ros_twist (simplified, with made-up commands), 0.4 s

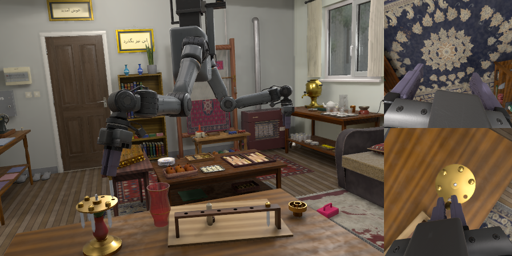R -152 -890 1079, -17 -33 -93, -89 45 0, 14. L 525 228 995, 0 0 -100, 0 -100 0, 94. Base. Camera 216 -1709 1340, -14 98 -17, 99 13 -6

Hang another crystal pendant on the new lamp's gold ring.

right_twist: {linear: {x: 0.001, y: 0.000, z: -0.112}, angular: {x: 0.00, y: 0.00, z: 0.00}}
right_gripper: {position: 0.000}
left_twist: {linear: {x: 0.000, y: 0.000, z: 0.000}, angular: {x: 0.00, y: 0.00, z: 0.00}}
left_gripper: {position: 0.094}
cmd_vel: {linear: {x: 0.000, y: 0.000}, angular: {z: 0.000}}
